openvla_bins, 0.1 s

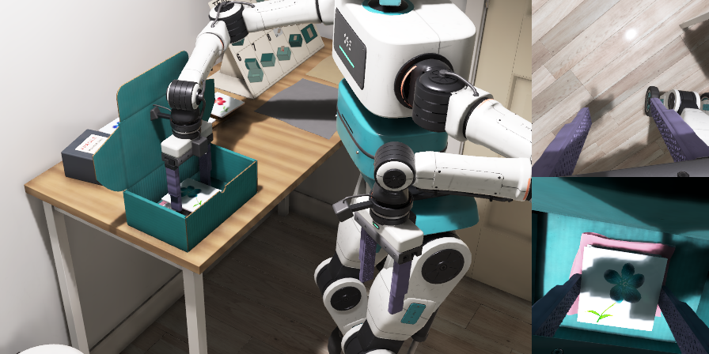R -173 38 1811, 0 82 57, 54 -48 69, 99. L 199 196 1354, 0 82 57, -46 -51 73, 78. Base. Camera 1106, 0 -82 -57

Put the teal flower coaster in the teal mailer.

128 129 129 128 128 128 176 128 128 128 128 128 128 156 128 128 128
